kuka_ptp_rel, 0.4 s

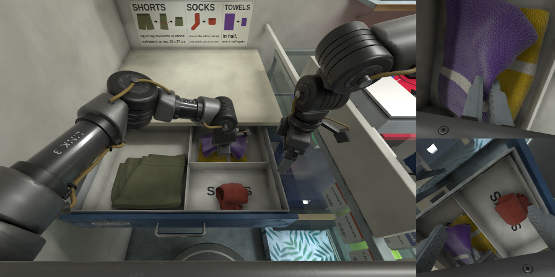R joints 117 33 -113 132 -69 12 117, 410 -222 284, -1 0 -100, -93 36 1, 108. L joints 84 -9 -113 75 -59 -23 82, 568 -68 94, 40 -9 -91, -92 1 -40, 8. Torso joints 679. Base. Head 0 52. Camera 126 0 707, 62 0 -78, 0 -100 0

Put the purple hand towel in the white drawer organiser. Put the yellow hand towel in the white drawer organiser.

R: PTP_REL {A1 -0.01, A2 -0.07, A3 0.01, A4 -0.05, A5 0.00, A6 0.02, A7 0.02}
L: PTP_REL {A1 -1.48, A2 -0.26, A3 0.49, A4 -1.95, A5 -0.66, A6 3.21, A7 -1.03}
L: GRIP(4.8)
